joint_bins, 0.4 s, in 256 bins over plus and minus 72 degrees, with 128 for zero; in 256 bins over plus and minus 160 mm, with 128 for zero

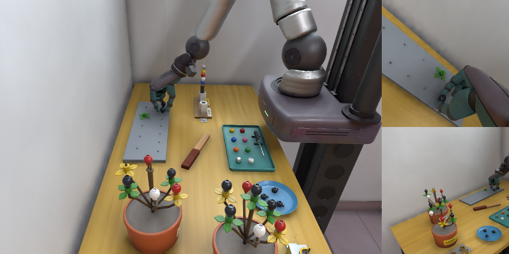R joints 50 37 32 127 -6 -11 -27, 462 -90 32, 0 0 -100, 100 9 0, 6, tips 15 31 124, 16 61 126, 7 44 75, -10 40 66, -21 39 60. Torso joints 654. Camera 382 782 522, -2 -84 -54, -100 0 3

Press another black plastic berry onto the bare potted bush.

128 128 128 128 128 128 128 0 129 138 125 129 119 124 128 128 126 128 128 126 129 128 125 128
